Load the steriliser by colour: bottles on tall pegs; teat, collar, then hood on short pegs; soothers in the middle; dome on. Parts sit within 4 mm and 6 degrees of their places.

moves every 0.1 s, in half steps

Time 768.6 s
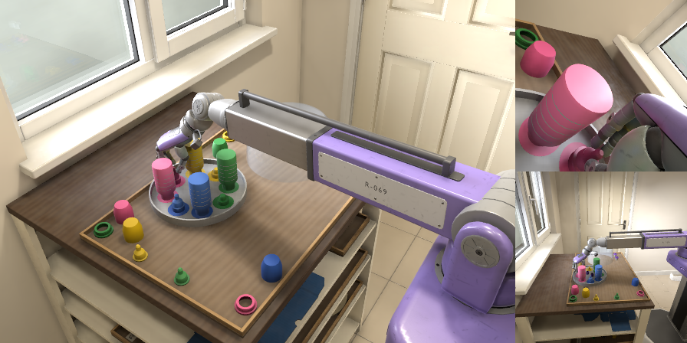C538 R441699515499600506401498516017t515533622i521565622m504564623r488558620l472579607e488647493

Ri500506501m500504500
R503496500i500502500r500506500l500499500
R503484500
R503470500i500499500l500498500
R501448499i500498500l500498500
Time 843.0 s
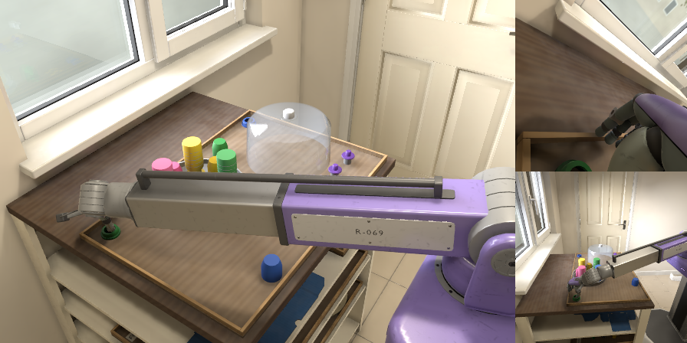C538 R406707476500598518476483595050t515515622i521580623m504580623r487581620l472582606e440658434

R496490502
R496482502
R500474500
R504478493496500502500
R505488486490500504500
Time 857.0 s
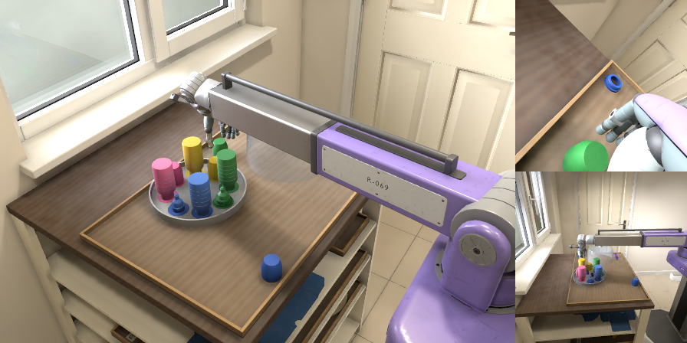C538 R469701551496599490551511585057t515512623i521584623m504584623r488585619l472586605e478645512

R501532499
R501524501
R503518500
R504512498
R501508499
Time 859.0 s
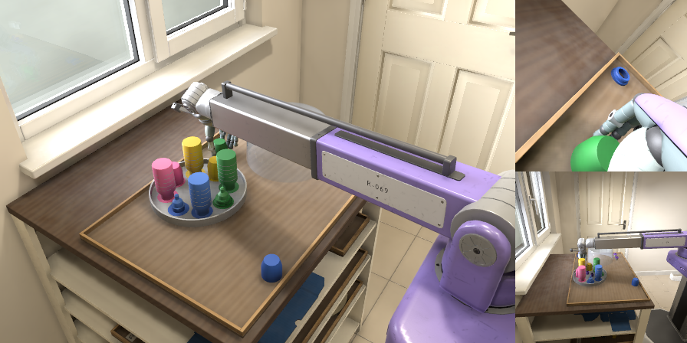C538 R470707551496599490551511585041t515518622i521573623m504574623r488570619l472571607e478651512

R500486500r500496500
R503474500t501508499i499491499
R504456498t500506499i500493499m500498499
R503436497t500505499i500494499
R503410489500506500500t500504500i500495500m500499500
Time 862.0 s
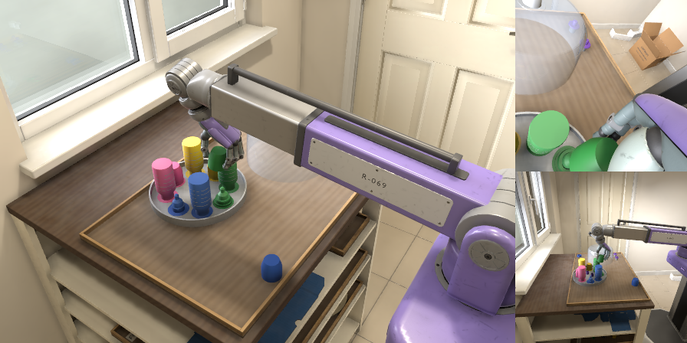C538 R476675492475597507596525488043t515515622i521572624m505574623r488566619l472568607e481620473

R503554503496502490500
R503566503495502487500
R503574503494502486500
R503572503493504487500
R503562503494504489500
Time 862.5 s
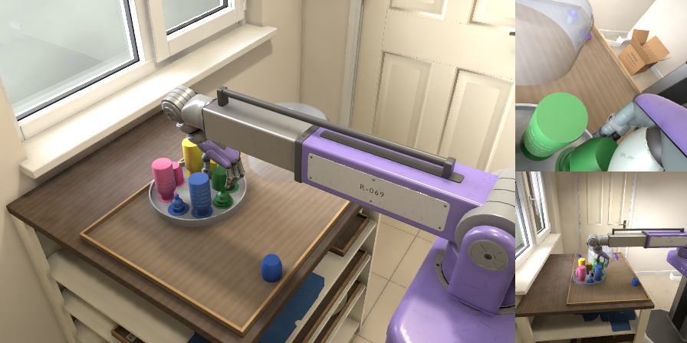C538 R476692493486599503598514484043t515515622i521572624m505574623r488566619l472568607e476636477

R504550501496502493500
R503536500
R503526500
R503520500500500500500
R501516499
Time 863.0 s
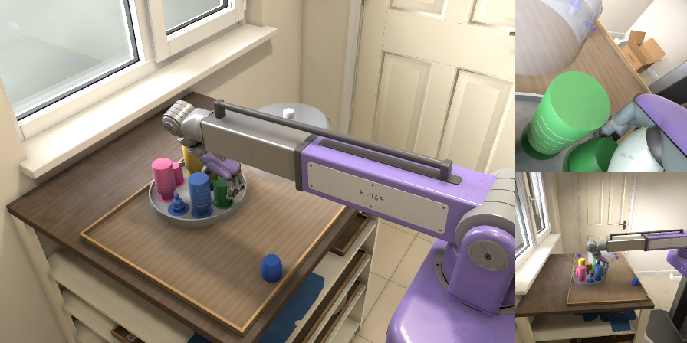C538 R477700493489599501598512484043t515515622i521572624m505574623r488566619l472568607e475644478

R501510499
R501506499t500502500i500498500
Rt500501500i500499500
Rt500499500i500501500
Rm500501500r500501500l500501500
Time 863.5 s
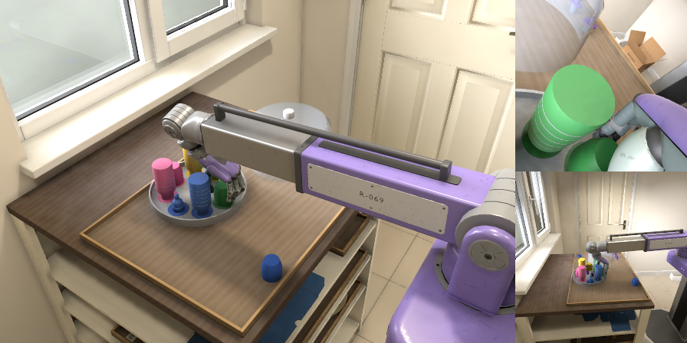C538 R476702493489599501598512484044t515514622i522573624m505574623r488566619l472568607e475646478

Rt500499500i500501500m500502500r500502500l500502500
Rt500499500i500502500
Rt500497500i500503500m500504500r500504500l500504500
Rt500495500i500506499m500507500r500509500l500507500
Ri500508499m500507500r500512500l500512499
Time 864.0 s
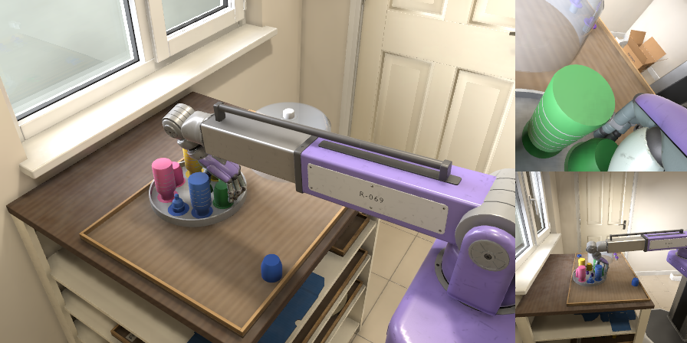C538 R476702493488599501598512484054t515510622i522577624m505580623r488573620l472575607e475646478

Rt500498500i499508499r500512500l500511498
Rt500501499i499505499
R503488500t500503500i500502500
R503474500t500503500
R503452500501500501500t500503500i500499500
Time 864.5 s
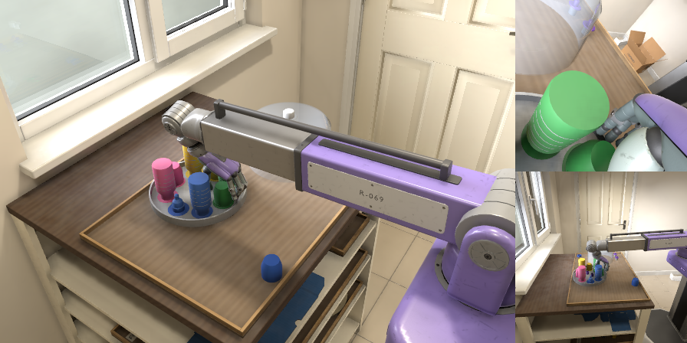C538 R476699493488599502598512484057t515511622i521584623m504583623r488583620l472584606e475644478

R504436498504498504500
R504422498507496510500
R504414498509496514500
R504406498510496515500
R506404497512496514500
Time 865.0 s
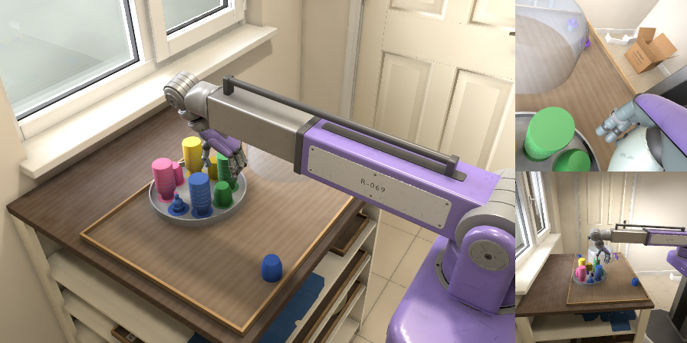C538 R477679493479598508597522488055t515513622i521583623m504583623r488583620l472584606e479627474

R504408496512496514500
R504420498509496511500
R503438500507496507500
R503454500506498506500
R501474499
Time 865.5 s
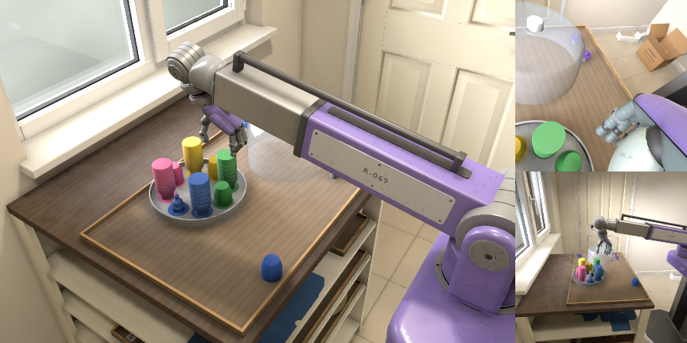C538 R477662493472595514595530492055t515513622i521583623m504583623r488583620l472584606e484611470

hold
hold
hold
B500496500
B500483500
B500467500
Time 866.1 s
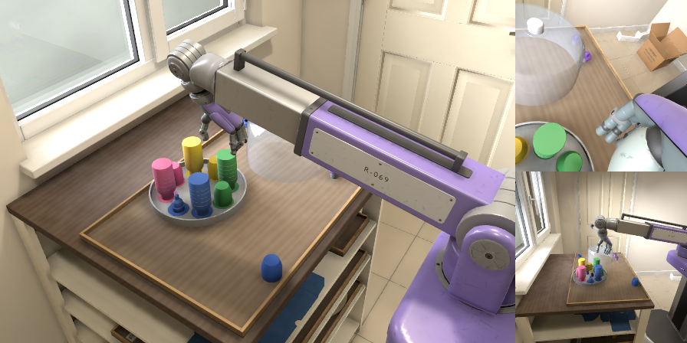C538 R477662494472595514595530492055t515513622i521583623m504583623r488583620l472584606e486610471

B500455500
B500453500
B500459500
B500475500
hold
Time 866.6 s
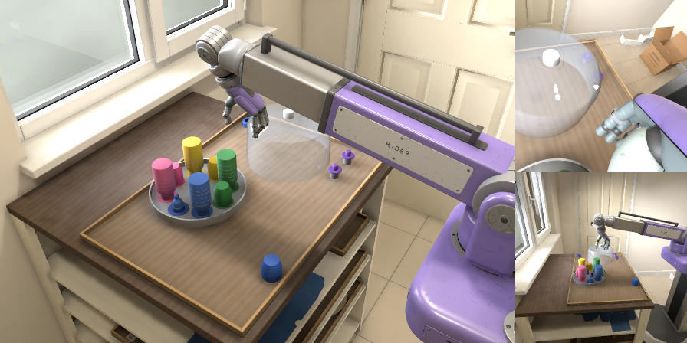C538 R490662512471595513595530492055t515513622i521583623m505583623r488583620l472584606e497610488

hold
hold
hold
hold
R503502514499494499500t500502500i500498500m499497500r500497500l500498500
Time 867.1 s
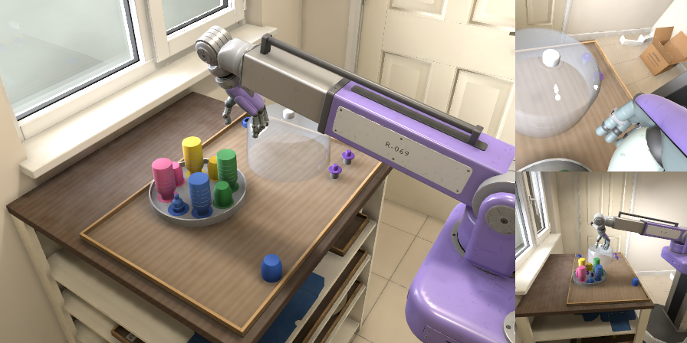C538 R490662511471595514595530492055t515513622i521583623m505583623r488583620l472584606e497610488

R502504527497486497500t500504500m500499500
R503508549497474494500t500501500i500499500m500499500r500499500l500499500
R503508569498462493500t500501500i500499500r500499500
R502508590498452490500t500505499i500497500m500498500
R502506602498446487500t500499500i501500500m499500500
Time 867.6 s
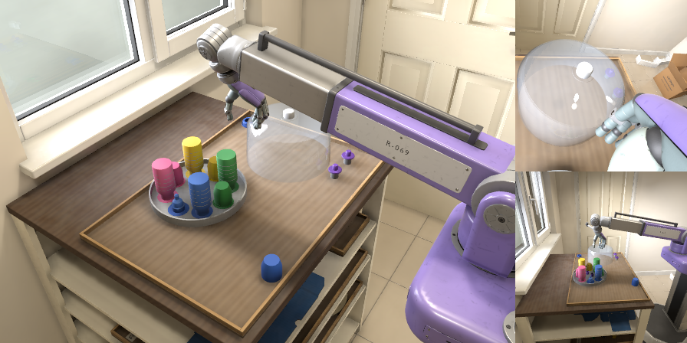C538 R490664524474596505596525515050t515516622i521580623m504581623r488581620l472583606e496612498

R501506612498442487500t500503500i500498500m500498500
R500504610501440487500t500498500i500501500m500499500l501497501
R501506612503440486500t500499500m500499500
R502508607504440487500l501499500
R502514607504440487500m500501500l500501500
